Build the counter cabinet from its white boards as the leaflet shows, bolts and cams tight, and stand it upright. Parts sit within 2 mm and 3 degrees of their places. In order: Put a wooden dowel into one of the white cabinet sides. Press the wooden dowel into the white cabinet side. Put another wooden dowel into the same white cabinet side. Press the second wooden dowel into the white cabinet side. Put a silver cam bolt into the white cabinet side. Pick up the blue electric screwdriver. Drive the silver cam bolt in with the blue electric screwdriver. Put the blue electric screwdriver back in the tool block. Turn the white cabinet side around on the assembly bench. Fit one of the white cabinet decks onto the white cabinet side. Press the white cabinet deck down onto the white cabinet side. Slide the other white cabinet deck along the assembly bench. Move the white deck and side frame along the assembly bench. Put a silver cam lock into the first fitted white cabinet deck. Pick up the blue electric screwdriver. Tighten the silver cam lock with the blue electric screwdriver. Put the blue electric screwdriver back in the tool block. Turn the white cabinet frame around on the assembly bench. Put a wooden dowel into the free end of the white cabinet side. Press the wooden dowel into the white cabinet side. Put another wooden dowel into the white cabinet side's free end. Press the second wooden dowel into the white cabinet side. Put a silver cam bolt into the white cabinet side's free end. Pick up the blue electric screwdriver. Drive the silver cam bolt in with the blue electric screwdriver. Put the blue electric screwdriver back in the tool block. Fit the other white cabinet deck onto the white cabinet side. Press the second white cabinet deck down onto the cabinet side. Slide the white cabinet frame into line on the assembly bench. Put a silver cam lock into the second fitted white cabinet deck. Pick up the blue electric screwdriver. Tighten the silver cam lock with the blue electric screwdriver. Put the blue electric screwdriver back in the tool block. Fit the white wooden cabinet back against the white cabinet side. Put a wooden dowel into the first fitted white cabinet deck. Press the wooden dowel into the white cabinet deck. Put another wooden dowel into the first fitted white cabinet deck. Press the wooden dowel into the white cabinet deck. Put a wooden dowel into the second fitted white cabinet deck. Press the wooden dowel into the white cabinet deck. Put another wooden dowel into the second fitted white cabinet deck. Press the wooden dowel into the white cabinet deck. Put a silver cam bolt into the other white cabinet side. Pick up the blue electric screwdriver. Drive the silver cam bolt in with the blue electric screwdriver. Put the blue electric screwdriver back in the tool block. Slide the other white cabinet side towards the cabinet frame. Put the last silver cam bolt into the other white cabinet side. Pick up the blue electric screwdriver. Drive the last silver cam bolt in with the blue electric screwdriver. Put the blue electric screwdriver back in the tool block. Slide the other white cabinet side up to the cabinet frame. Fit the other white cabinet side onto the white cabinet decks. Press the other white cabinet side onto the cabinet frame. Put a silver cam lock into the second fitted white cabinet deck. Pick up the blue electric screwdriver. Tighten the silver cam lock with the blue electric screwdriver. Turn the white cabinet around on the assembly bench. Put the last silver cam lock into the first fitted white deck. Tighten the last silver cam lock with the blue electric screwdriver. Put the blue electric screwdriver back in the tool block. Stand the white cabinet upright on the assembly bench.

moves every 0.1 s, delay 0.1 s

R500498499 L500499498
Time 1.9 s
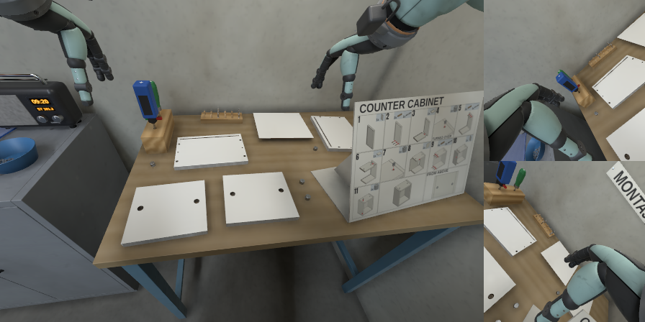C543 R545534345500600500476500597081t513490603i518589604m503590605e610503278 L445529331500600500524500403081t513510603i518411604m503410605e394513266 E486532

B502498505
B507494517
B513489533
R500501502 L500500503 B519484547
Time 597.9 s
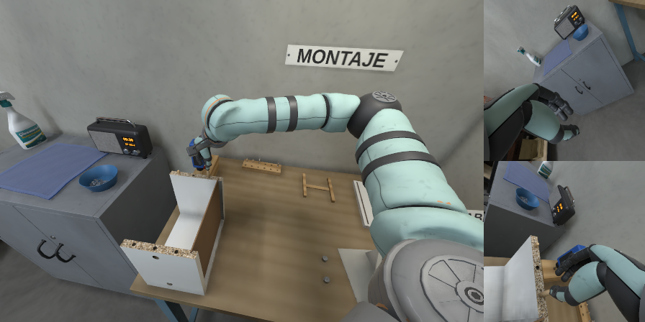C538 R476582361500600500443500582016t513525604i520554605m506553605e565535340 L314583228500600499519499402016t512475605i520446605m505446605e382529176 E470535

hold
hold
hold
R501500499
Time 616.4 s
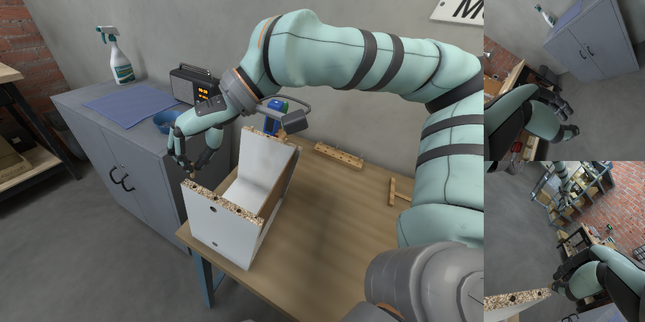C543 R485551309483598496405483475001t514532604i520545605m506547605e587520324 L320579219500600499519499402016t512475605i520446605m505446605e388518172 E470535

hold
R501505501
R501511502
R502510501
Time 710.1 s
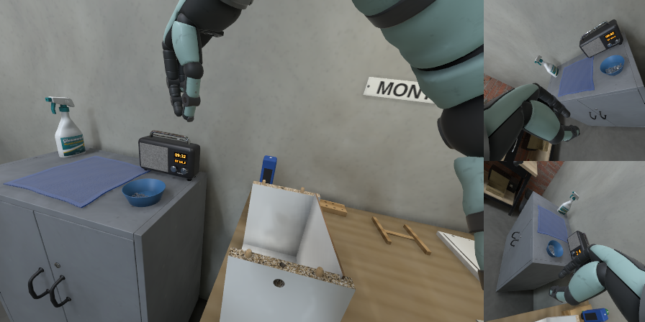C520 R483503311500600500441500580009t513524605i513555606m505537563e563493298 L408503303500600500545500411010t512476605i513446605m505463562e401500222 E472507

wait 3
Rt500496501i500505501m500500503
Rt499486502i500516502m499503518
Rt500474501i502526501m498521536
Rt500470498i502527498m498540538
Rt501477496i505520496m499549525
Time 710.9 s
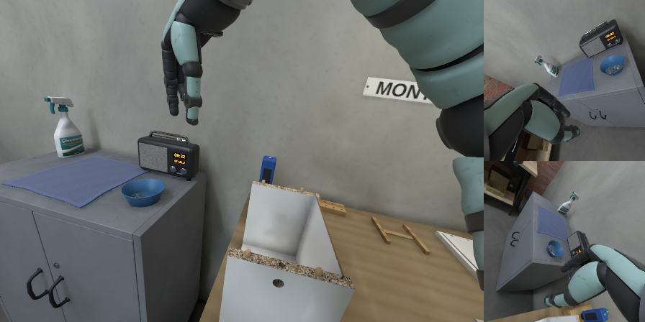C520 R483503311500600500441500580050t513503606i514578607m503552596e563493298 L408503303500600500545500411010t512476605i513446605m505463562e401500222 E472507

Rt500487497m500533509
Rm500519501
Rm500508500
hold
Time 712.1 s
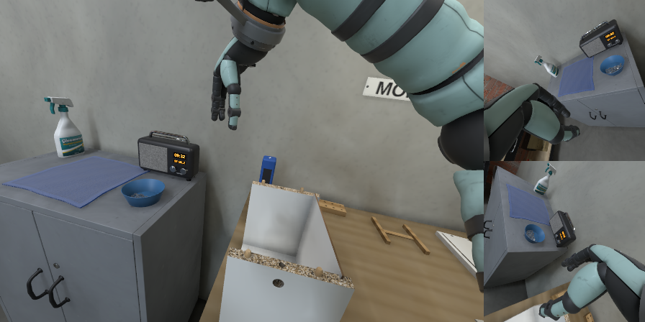C520 R497509337500600499465500594067t513500604i518579607m503579605e571499303 L408503303500600500545500411010t512476605i513446605m505463562e401500221 E472507

R527516546501512500500t500499500i500503498m500499500
R527516546501511500500t500499500i500502499
R526517546501511500500
R526518546500512500500i500503498
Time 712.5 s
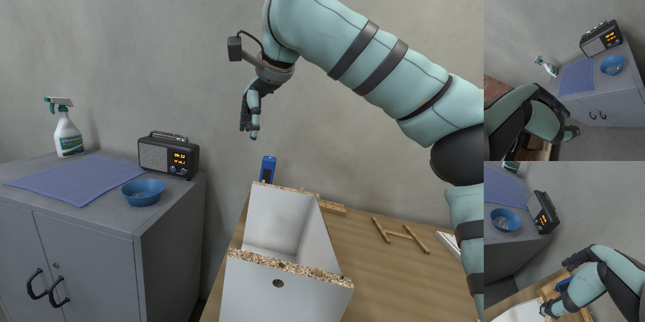C520 R509517358500600500482500598066t513501605i517579607m503579605e574506307 L408503303500600500545500411010t512476605i513446605m505463562e401500221 E472507

R526519546500512500500i500503498
R526520545501512499500i500503498
R526520545501512500500t500503500i500506498m500499500
R525522544501513500500t500505500i500505499m500498500
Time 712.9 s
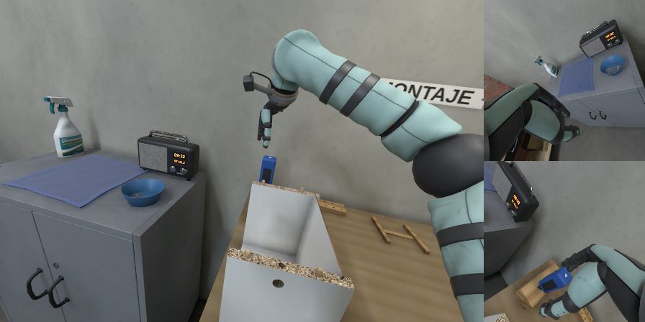C520 R520526378500600499501501600066t513501605i517579607m503578605e573512312 L408503302500600500545500411010t512476605i513446605m505463562e401500221 E472507

R523524541501513500500
R518523532501512500500t500497500i500504499m500501500
R512519521502510499500t500496500i500500499
R505510509502506499500
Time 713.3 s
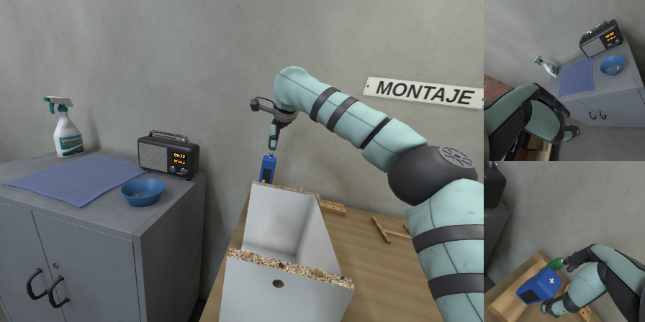C521 R529536393500600499518500598067t513502605i517584606m503578605e570517315 L408503302500600500545500411010t512476605i513446605m505463562e401500221 E472507

R501502501501502500500i500498499
Ri500497499
Ri500497500
hold
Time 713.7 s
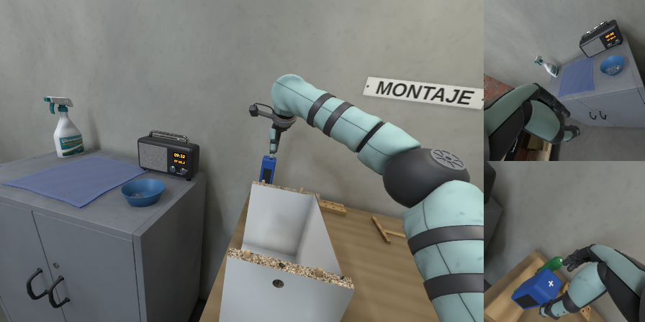C520 R529537394500600500520500598066t513501605i517580605m503579605e570518316 L408503302500600500545500411010t512476605i513446605m505463562e401500221 E472507

hold
R499498498
R498498497
R498498497
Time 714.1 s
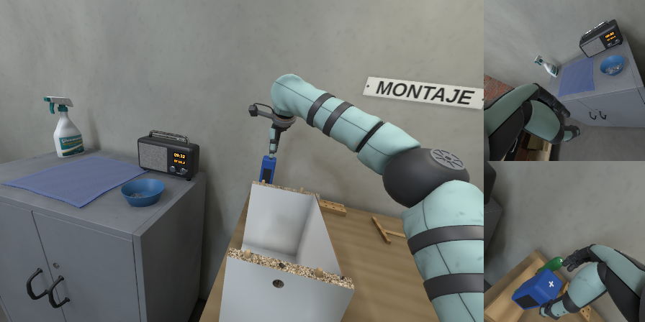C520 R528537394500600500520500598066t513501605i517579605m503579605e570518316 L408503302500600500545500411010t512476605i513446605m505463562e401500221 E472507

R499498498
hold
hold
R500503499
R500508499
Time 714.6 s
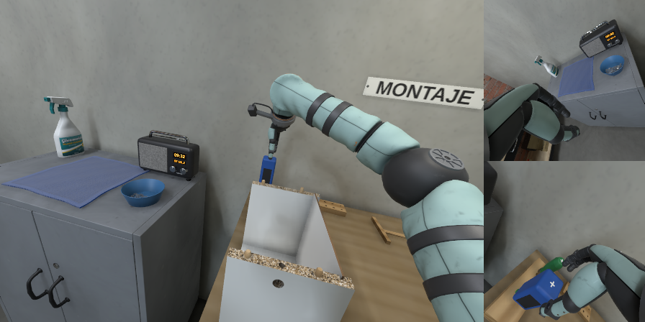C520 R528538394500600500520500598066t513501605i517579605m503579605e569518316 L408503302500600500545500411010t512476605i513446605m505463562e401500221 E472507

R500513499500501500500
R500516498
R500519498
R500519498
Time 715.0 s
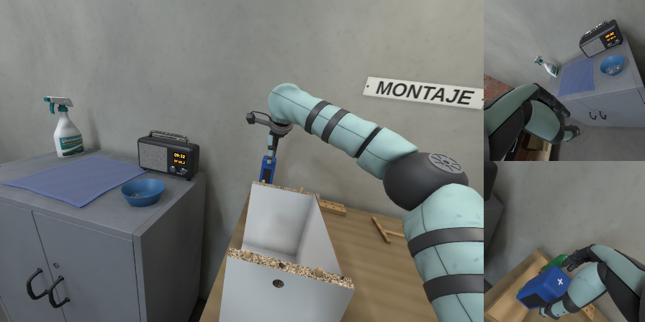C520 R528544394500600500521500598066t513501605i517579605m503579605e572521317 L408503302500600500545500411010t512476605i513446605m505463562e401500221 E472507

R500520499
R500519499
R500516498e501503501
R500511498e499501501
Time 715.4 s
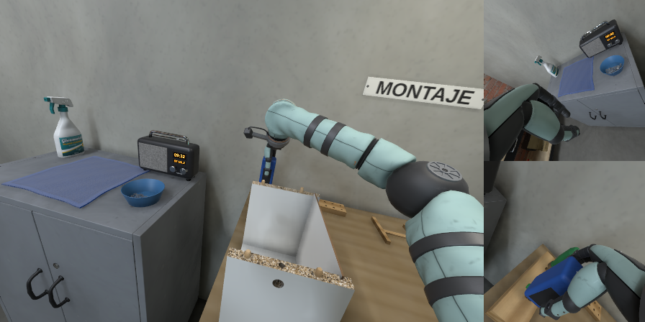C520 R528554394500600500521500598066t513501605i517579605m503579605e575523317 L408503302500600500545500411010t512476605i513446605m505463562e401500221 E472507

R501504498e499504502
Re498503502
hold
R500499499
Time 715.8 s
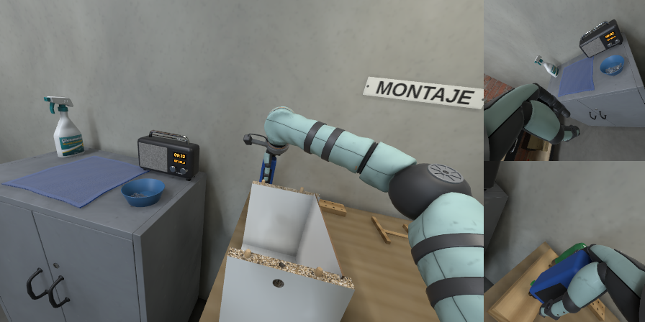C520 R528556394500600500521500598066t513500605i517579605m503579605e575524317 L408503303500600500545500411010t512476605i513446605m505463562e401500221 E472507

Rt500499500
hold
Rm500495500
Ri500501500
Rm500495500
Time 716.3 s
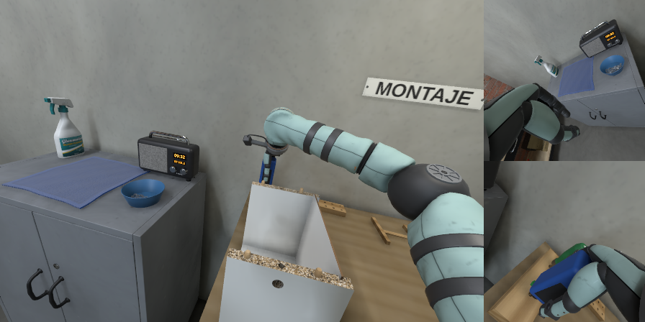C520 R528556394500600500521500598066t513500605i517579605m503577605e575524317 L408504303500600500545500411010t512476605i513446605m505463562e401500221 E472507

Rm500495500
Rm500495500
Rm500495500
Rm500495500
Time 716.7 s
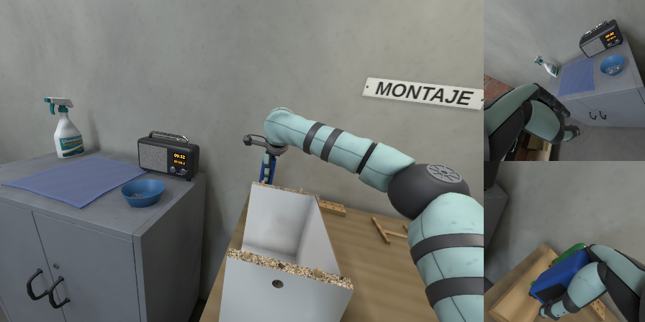C520 R528556394500600500521500598063t513499605i517580605m503571605e575524317 L408503303500600500545500411010t512476605i513446605m505463562e401500221 E472507

Rm500495500
Rm500495500
Rm500495500
Rt500505501i500498501m500499500
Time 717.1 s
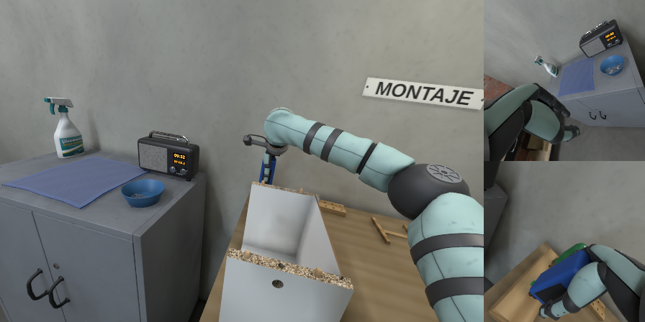C520 R528556394500600500521500598061t513499605i517580605m503566605e575524317 L408503303500600500545500411010t512476605i513446605m505463562e401500221 E472507

Rt501513501i500492501m500497499
Rt501521500i500487501m500495499
Rt501519499i500487500m500493498
Rt500514498i500490499m500489497
